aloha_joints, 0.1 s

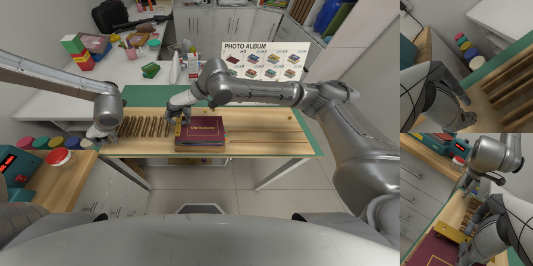R joints 67 39 -63 125 80 -55 8, 462 85 122, -10 12 -99, 1 99 12, 5, tips 17 36 123, 19 67 124, 7 47 74, -11 45 66. L joints 99 71 -124 123 -107 84 -19, 431 387 35, 0 0 -100, 0 -100 0, 5, tips 16 -35 134, 17 -65 136, 7 -47 80, -11 -44 71. Torso joints 617. Base. Head 0 55. Camera 127 1 537, 57 0 -82, 0 -100 0
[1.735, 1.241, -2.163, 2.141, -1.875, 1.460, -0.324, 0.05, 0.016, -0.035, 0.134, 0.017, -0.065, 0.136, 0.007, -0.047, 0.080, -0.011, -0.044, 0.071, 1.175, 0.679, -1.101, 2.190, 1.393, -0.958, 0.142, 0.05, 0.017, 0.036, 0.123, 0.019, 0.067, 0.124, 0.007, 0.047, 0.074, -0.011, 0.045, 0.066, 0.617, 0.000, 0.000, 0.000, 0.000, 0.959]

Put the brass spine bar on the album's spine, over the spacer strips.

[1.735, 1.241, -2.163, 2.141, -1.875, 1.460, -0.324, 0.05, 0.016, -0.035, 0.134, 0.017, -0.066, 0.135, 0.007, -0.047, 0.080, -0.011, -0.044, 0.071, 1.183, 0.670, -1.114, 2.179, 1.406, -0.971, 0.124, 0.00, 0.017, 0.039, 0.122, 0.019, 0.064, 0.123, 0.007, 0.047, 0.073, -0.011, 0.045, 0.065, 0.617, 0.000, 0.000, 0.000, -0.001, 0.958]
